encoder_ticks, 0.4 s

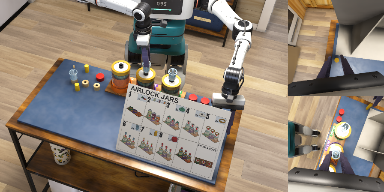R joints 122 24 -103 91 -59 84 160, 454 -57 234, 2 12 -99, 99 -11 1, 34. L joints 93 27 -96 47 89 -70 18, 712 283 91, 34 -1 -94, -4 -100 0, 37. Torso joints 378. Base. Camera 1689 -67 1318, -69 0 -73, -4 100 4
3437,2319,875,3079,1379,3003,3863,34,3107,2359,958,2578,3061,1256,2250,37,378,0,0,2048

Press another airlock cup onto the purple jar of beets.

3420,2322,865,3090,1366,2984,3866,21,3105,2354,958,2569,3062,1256,2245,37,378,0,0,2048
